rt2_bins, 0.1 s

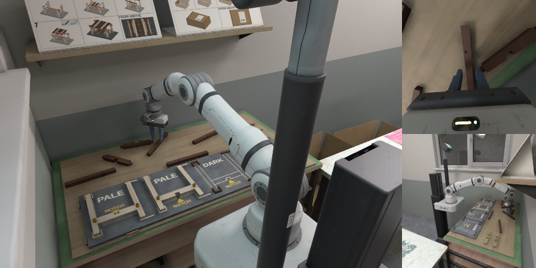R 780 53 51, 0 0 -100, 75 66 0, 30. Base. Camera -311 446 751, 74 -43 -51, -51 -86 -1

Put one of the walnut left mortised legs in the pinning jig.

0 128 128 123 128 128 128 184 128 128 128
